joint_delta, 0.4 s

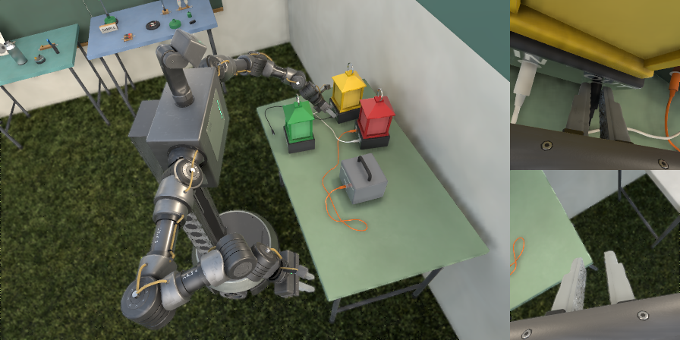R joints 43 95 -28 126 -68 -8 -57, 456 -521 407, 62 2 -79, 0 -100 -2, 23. L joints 32 55 -54 72 -24 -14 -77, 603 504 46, 63 -7 -77, 31 -89 34, 12. Torso joints 870. Base. Camera 448 -825 1374, -15 58 -80, 99 8 -13

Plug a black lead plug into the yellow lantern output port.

R500498501499497499500500 L499502501505499498502515 B500500500
